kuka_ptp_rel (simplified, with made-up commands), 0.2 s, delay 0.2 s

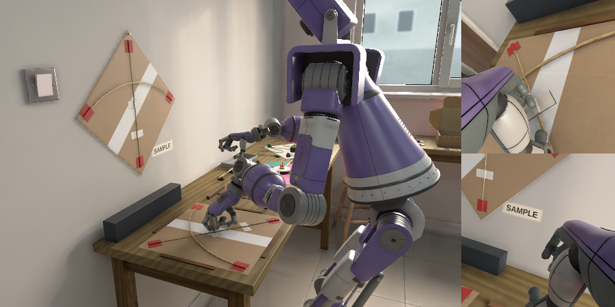R joints 29 42 -24 112 -147 33 -145, 519 -140 166, 32 47 -82, 91 8 40, 29, tips 15 16 107, 16 78 107, 6 44 74, -10 40 66. L joints 21 20 -33 110 -15 -95 82, 378 167 6, -6 -7 -100, -67 -74 9, 23, tips 17 -21 107, 17 -74 108, 7 -44 74, -10 -41 66. Torso joints 467. Base. Camera -157 1078 561, 46 -85 -27, -88 -47 -2

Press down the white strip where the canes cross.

R: PTP_REL {A1 0.11, A2 -0.01, A3 -0.04, A4 -0.07, A5 0.06, A6 0.02, A7 -0.03}
R: GRIP(29.4)
L: PTP_REL {A1 -0.07, A2 -0.09, A3 0.01, A4 -0.71, A5 -0.10, A6 0.70, A7 0.18}
L: GRIP(23.2)
